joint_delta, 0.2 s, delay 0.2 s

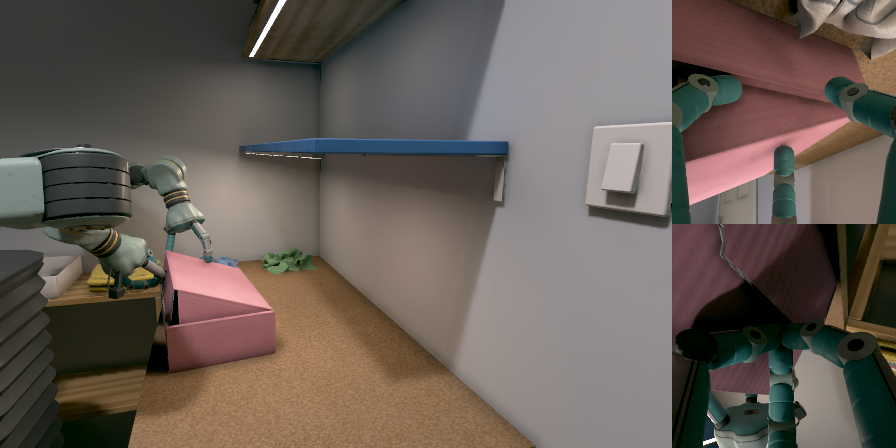R joints 95 5 -105 125 -165 72 157, 406 173 106, 43 61 -66, -80 60 3, 0, tips 0 -10 142, 6 2 143, -7 1 144. L joints 88 66 -84 117 -115 81 93, 489 274 113, 31 -31 -90, 45 88 -15, 67, tips 0 41 147, 36 -21 147, -36 -21 147. Torso joints 266. Base. Camera 584 -784 385, 23 96 -17, 97 -23 1

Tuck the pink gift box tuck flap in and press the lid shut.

R497501513509502515486505t500513492i479488483m520488483 L496499496501494499502484t500499500i498502500m511501498
